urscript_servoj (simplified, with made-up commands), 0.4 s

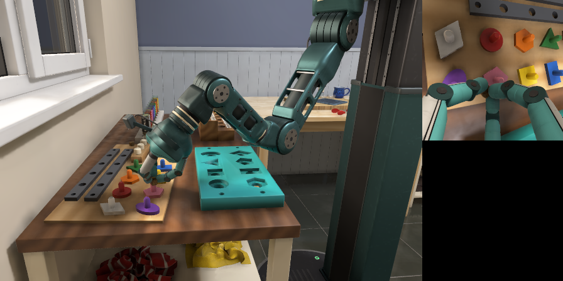R joints -33 34 96 -11 -85 144, 582 208 874, 38 -39 -84, -62 -78 8, 6, tips 0 -16 152, 3 2 147, -12 7 152. Torso joints 564. Base. Camera 517 827 1154, -10 -95 -31, -99 11 1
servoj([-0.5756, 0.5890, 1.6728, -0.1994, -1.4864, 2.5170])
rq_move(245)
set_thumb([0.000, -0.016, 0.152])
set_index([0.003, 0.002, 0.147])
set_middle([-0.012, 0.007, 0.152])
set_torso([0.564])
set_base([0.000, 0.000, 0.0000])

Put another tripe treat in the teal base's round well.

servoj([-0.7524, 0.4713, 1.8916, -0.5281, -1.7003, 2.7732])
rq_move(255)
set_thumb([0.000, -0.008, 0.148])
set_index([0.002, 0.002, 0.147])
set_middle([-0.002, 0.001, 0.147])
